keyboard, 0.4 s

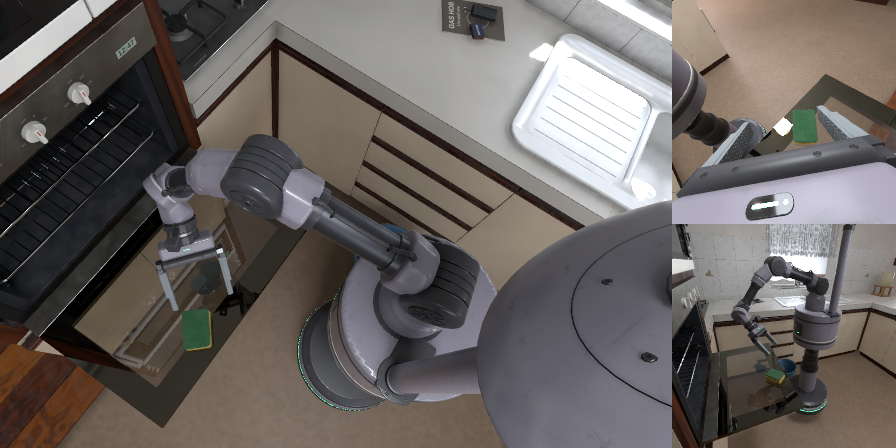R -175 1009 204, 22 69 -69, -94 -4 -33, 110. Camera 1939, 12 93 36, 99 -13 0

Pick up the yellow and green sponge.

> a14 f36 s12 i1 e15 l2
